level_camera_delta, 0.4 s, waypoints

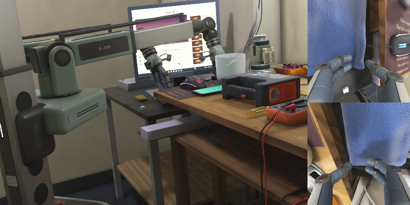R 283 295 1545, 24 94 -25, -26 31 91, 31, tips 0 -24 145, 12 24 147, -12 23 147. L 25 294 1464, 35 86 -37, 25 -46 -85, 31, tips 0 25 145, 12 -23 146, -12 -24 147. Camera 1033, -2 23 97, 100 10 0

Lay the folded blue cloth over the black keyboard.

R492426512515498505499t500499500i500499500m500500500 L476427507510494495499i500500500m500501500
